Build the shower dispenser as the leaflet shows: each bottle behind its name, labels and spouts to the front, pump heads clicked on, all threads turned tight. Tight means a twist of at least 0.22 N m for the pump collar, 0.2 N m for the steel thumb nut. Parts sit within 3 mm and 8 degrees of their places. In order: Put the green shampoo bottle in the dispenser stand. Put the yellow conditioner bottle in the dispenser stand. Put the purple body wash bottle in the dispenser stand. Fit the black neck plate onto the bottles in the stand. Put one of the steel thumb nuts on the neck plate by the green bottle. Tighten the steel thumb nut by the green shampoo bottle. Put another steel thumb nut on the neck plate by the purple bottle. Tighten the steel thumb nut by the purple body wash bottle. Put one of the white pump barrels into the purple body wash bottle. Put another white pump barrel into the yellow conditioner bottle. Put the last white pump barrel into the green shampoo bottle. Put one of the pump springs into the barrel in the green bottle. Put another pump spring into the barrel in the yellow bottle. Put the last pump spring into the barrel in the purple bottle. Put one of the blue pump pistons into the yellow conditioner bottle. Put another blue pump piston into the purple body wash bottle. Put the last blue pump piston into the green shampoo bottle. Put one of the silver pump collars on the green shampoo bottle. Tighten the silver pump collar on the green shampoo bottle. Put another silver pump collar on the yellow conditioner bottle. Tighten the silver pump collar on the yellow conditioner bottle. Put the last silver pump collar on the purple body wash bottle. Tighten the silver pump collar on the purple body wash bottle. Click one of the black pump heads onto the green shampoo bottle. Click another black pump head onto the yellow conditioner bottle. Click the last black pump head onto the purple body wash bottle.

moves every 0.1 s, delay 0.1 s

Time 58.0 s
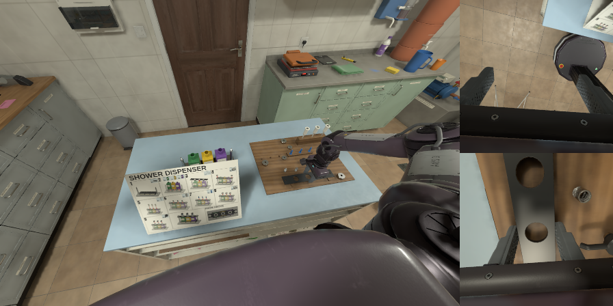C552 R605687352500600500483500599047e609563300 L364579259500600500595500530110e398500192 E483552

R500499499500500500490
R500499499500500500490
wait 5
R500496499
R500492499
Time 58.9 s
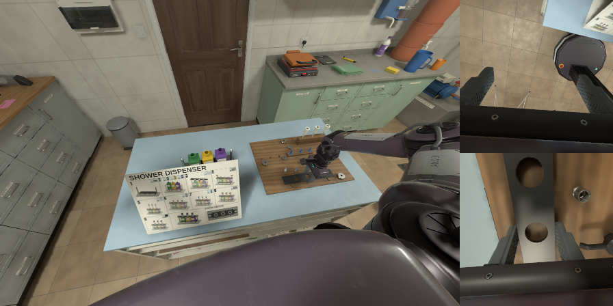C552 R605686352500600500483500599047e609563299 L364579259500600500595500530110e398500192 E483552

R499488499
R498484499
R495480499
R487477500
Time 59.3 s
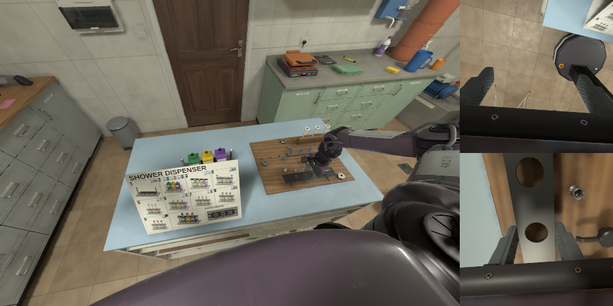C552 R604680352500600500483500599047e611560297 L364579259500600500595500530110e398500192 E483552

R471476503
R456476505
R449477505500499500500
R447477505
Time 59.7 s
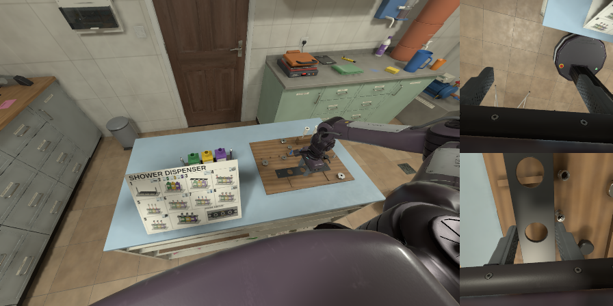C552 R590671354500600500483500599047e611558297 L363579259500600500595500530110e398500192 E483552

R448477505500499500500
R449476505e483493520
R450477505
R449477505500499500500
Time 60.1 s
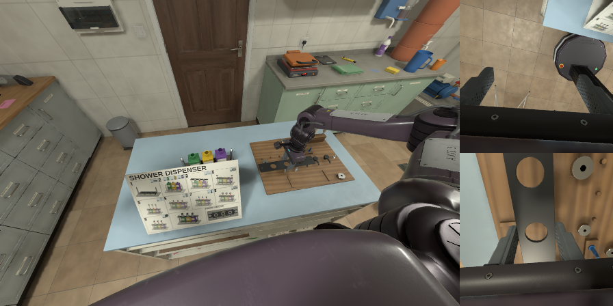C552 R567661357500600500482500598047e607556303 L364579259500600500595500530110e398500192 E483552

R449477505
R449477505
R448482505
R446488506500499500500e461495525
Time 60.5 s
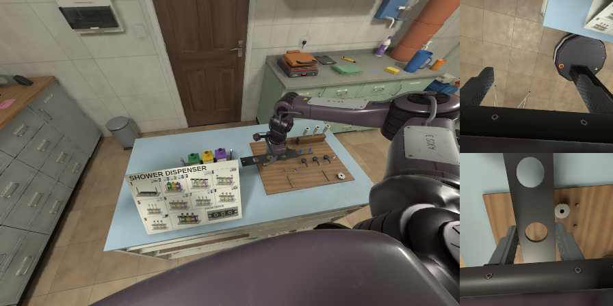C552 R544651359500600500481500598047e597554312 L364579259500600500595500530110e398500191 E483552

R446495506
R445498506500499501500
R445500505500499501500
R445500505500499500500
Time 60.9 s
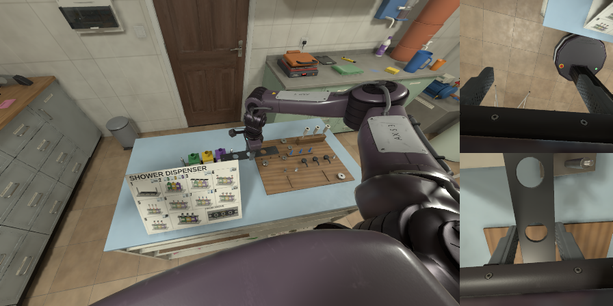C552 R520650362500600500480500598047e579553322 L364580259500600500595500530110e398500191 E483552

R445500505500499500500
R446499505e444502507
R446499506501499501500e440495503
R447499507e437498497 Le499500504
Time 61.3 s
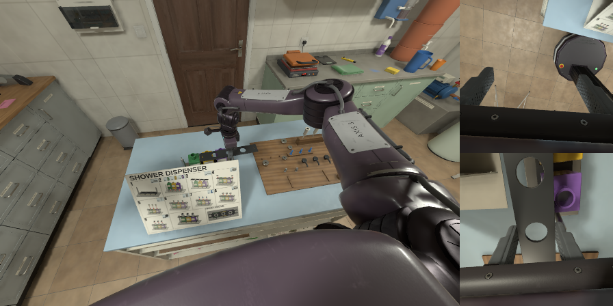C552 R492651365500600499478501598047e549555326 L364580259500600500595500530110e398501191 E483552

R450500506501499500500
R457501504
R469502503
R482506501
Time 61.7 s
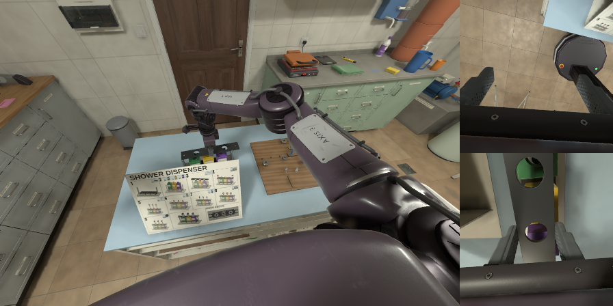C552 R473651368501600500477501597047e526557321 L364579259500600500595500530110e400500191 E483552

R494504500
R501501499500499501500
hold
R503499498500500500500
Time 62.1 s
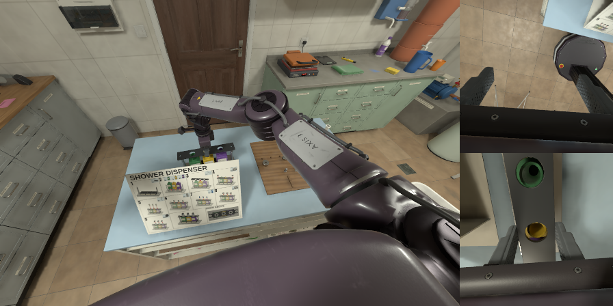C552 R470652368500600500477500597047e523559320 L364579259500600500595500530110e399500191 E483552

hold
R503500498503500500500
R504500498505500501500
R504499498505500502500
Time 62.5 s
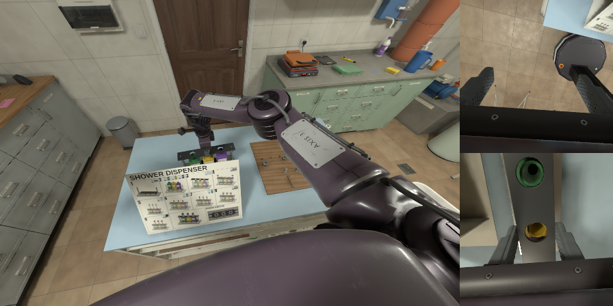C552 R471653368500600503477497597047e525558321 L364579259500600500595500530110e399500191 E483552

R504499498506500502500
R503501499508500502500
R501502499509500502500
R501502498506500502500
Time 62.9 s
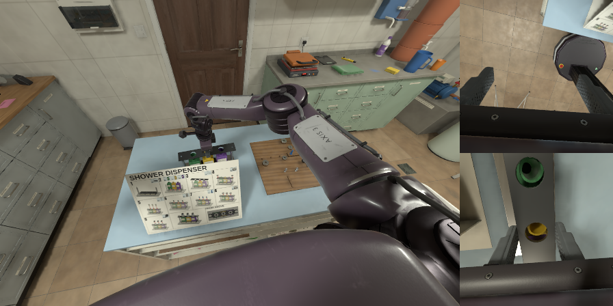C552 R471653368497599513477486596047e533557324 L364579259500600500595500530110e399500191 E483552

R501501499
R501500501
R501500501
R502501501497500499500
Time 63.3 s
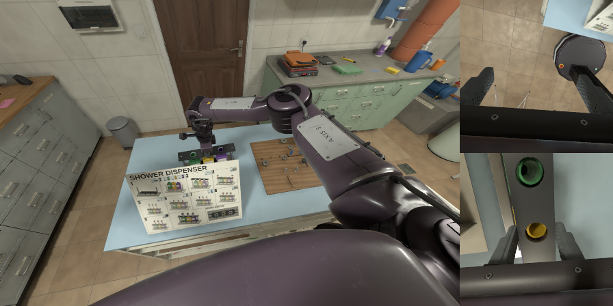C552 R471654369496599517477483596047e535557324 L364579259500600500595500530110e399500191 E483552

R502501500495500498500
R502500498494500498500
R502501498493500498500
R503501498492500498500
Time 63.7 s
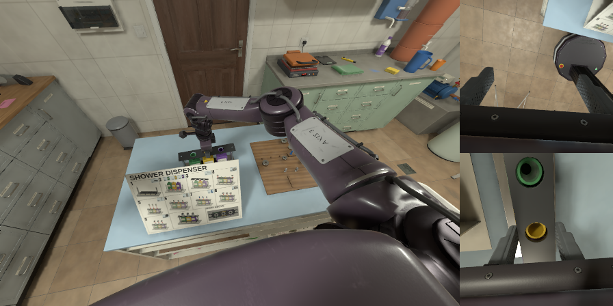C552 R471654369498600509477491597047e531558323 L364579259500600500595500530110e399500191 E483552

R503501497493500498500
R502502497496500498500
R502503498
R502499498501500500500
